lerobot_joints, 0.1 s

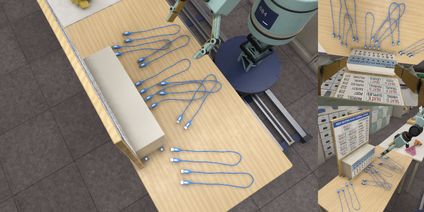R joints -5 20 143 11 -22 -5, 683 36 320, 63 -1 -78, 2 100 0, 176. Torso joints 194. Camera 1017 463 1093, -15 -30 -94, -86 51 -2
{"j1.pos": -5.3, "j2.pos": 19.6, "j3.pos": 143.3, "j4.pos": 10.8, "j5.pos": -22.2, "j6.pos": -4.8, "grip.pos": 100, "t1.pos": 193.9}

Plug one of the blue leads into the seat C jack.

{"j1.pos": -6.4, "j2.pos": 22.5, "j3.pos": 143.0, "j4.pos": 14.1, "j5.pos": -24.5, "j6.pos": -5.6, "grip.pos": 77, "t1.pos": 193.9}
